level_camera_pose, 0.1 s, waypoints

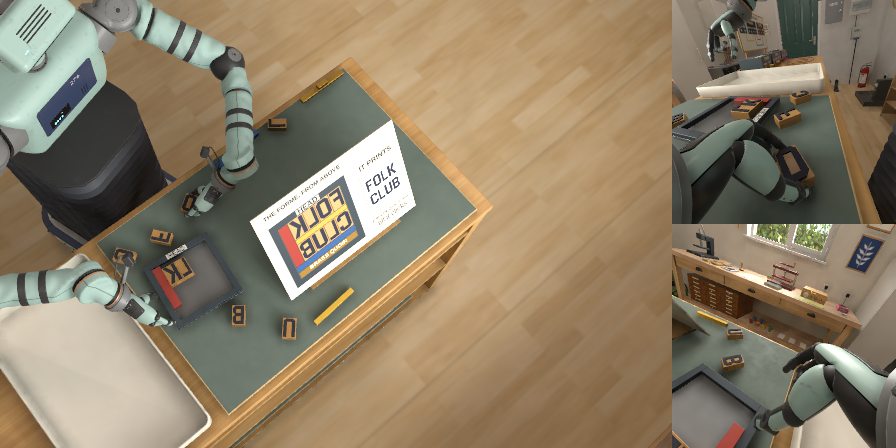R -305 1660 375, 36 89 27, 61 0 -79, 42, tips 13 2 105, 13 76 105, 5 36 62. L -280 1782 684, -56 81 17, 27 -1 96, 32, tips 13 -8 105, 13 -68 106, 5 -37 62. Base. Camera 1814, 5 94 34, 100 -6 0
R424915344536589527561500421042t500500500i500500500m500500500 L430946421444581517527499596032t500500500i500500500m500500500 B500500500

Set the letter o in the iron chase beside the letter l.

R424915344536589527561500421041 L430943421444581515526500597013t505450479i507548477m500500497 B500499500
